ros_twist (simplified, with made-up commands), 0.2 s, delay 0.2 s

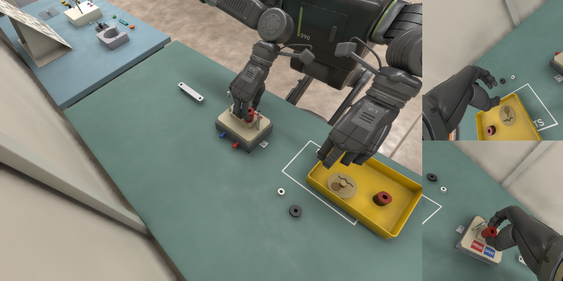R 469 21 115, 0 0 -100, 100 -1 0, 22, tips 14 28 124, 24 65 125, 7 66 125, -10 43 56, -22 42 51. L 481 262 167, 0 0 -100, -100 1 0, 26, tips 15 -26 124, 24 -66 125, 7 -67 125, -10 -40 65, -22 -39 59. Base. Camera 795 287 606, -31 -47 -83, -71 69 -13

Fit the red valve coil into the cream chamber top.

right_twist: {linear: {x: 0.000, y: -0.001, z: -0.007}, angular: {x: 0.00, y: 0.00, z: 0.00}}
right_gripper: {position: 0.007}
right_thumb: {thumb_x: 0.000, thumb_y: 0.000, thumb_z: 0.000}
right_index: {index_x: 0.000, index_y: 0.000, index_z: 0.000}
right_middle: {middle_x: 0.000, middle_y: 0.000, middle_z: 0.000}
right_ring: {ring_x: 0.000, ring_y: 0.000, ring_z: 0.000}
right_little: {little_x: 0.000, little_y: 0.000, little_z: 0.000}
left_twist: {linear: {x: 0.000, y: 0.000, z: 0.000}, angular: {x: 0.00, y: 0.00, z: 0.00}}
left_gripper: {position: 0.028}
left_thumb: {thumb_x: 0.000, thumb_y: 0.000, thumb_z: 0.000}
left_index: {index_x: 0.000, index_y: 0.000, index_z: 0.000}
left_middle: {middle_x: 0.000, middle_y: 0.000, middle_z: 0.000}
left_ring: {ring_x: 0.000, ring_y: 0.000, ring_z: 0.000}
left_little: {little_x: 0.000, little_y: 0.000, little_z: 0.000}
cmd_vel: {linear: {x: 0.000, y: 0.000}, angular: {z: 0.00}}
